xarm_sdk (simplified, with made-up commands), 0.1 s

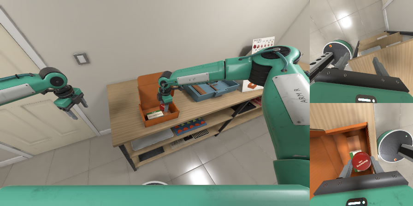R 595 -59 988, 0 0 -100, -94 -34 0, 56. L 495 406 1060, -1 0 -100, 98 -18 -1, 75. Base. Head 0 46. Camera 136 2 1496, 70 0 -72, 0 -100 0
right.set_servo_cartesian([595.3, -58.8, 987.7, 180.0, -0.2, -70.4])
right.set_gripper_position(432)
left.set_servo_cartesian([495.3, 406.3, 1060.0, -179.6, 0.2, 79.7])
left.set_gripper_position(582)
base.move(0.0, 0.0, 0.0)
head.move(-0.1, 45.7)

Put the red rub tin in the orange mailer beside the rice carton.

right.set_servo_cartesian([603.3, -62.3, 983.8, 179.9, -0.2, -70.4])
right.set_gripper_position(311)
left.set_servo_cartesian([495.7, 406.3, 1059.9, -179.5, 0.2, 79.7])
base.move(0.0, 0.1, 0.0)
